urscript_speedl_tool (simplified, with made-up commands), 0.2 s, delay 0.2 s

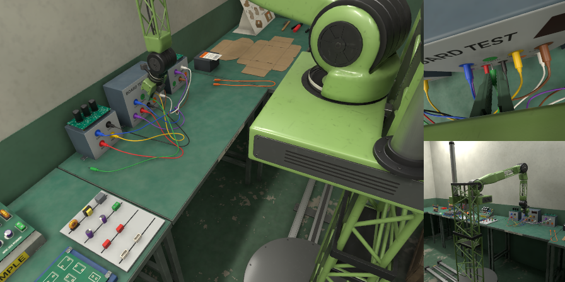R -323 683 1096, -44 87 24, 47 0 88, 11. Base. Camera 790, -3 65 76, 100 5 0

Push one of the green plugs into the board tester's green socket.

speedl(in_tool([0.034, 0.001, 0.019, 0.00, 0.00, 0.00]), a=5)
rq_move(255)
set_base([0.000, 0.000, 0.00])
